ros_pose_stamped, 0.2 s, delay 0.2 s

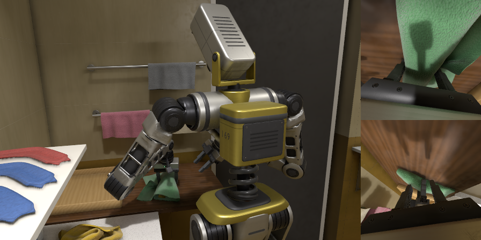R 332 4 93, 33 60 -73, -89 -8 -46, 45. L 368 148 25, 26 -9 -96, 35 94 0, 69. Base. Camera -696 439 571, 92 -31 -23, -33 -94 -3
right_pose: {position: {x: 0.3316, y: 0.0039, z: 0.0926}, orientation: {x: -0.732, y: 0.575, z: 0.061, w: 0.361}}
right_gripper: {position: 0.0450}
left_pose: {position: {x: 0.3682, y: 0.1483, z: 0.0254}, orientation: {x: 0.176, y: 0.974, z: -0.023, w: 0.138}}
left_gripper: {position: 0.0688}
base: {forward: 0.0000, left: 0.0000, turn_left: 0.000}

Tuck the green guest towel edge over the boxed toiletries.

right_pose: {position: {x: 0.3317, y: 0.0040, z: 0.0926}, orientation: {x: -0.732, y: 0.575, z: 0.062, w: 0.360}}
left_pose: {position: {x: 0.3685, y: 0.1483, z: 0.0314}, orientation: {x: 0.176, y: 0.976, z: -0.022, w: 0.123}}
left_gripper: {position: 0.0670}
